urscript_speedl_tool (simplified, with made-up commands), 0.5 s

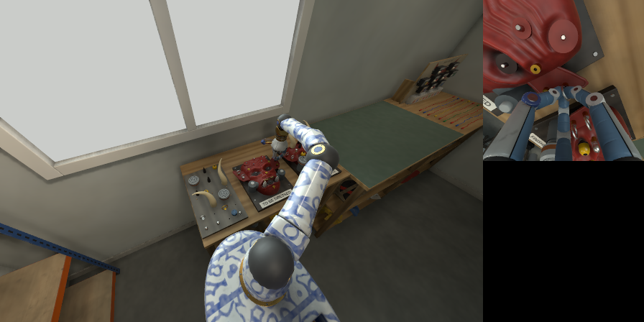R 209 684 681, 0 100 1, 58 0 81, 0, tips 0 -7 147, 6 5 147, -5 3 147. Base. Camera 1612, 0 72 69, 100 0 0

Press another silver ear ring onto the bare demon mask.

speedl(in_tool([0.001, 0.000, 0.030, 0.00, 0.00, 0.00]), a=5)
rq_move(231)
set_thumb([0.000, 0.016, -0.009])
set_index([-0.017, -0.011, -0.016])
set_middle([0.017, -0.011, -0.015])
set_base([0.000, 0.000, 0.000])
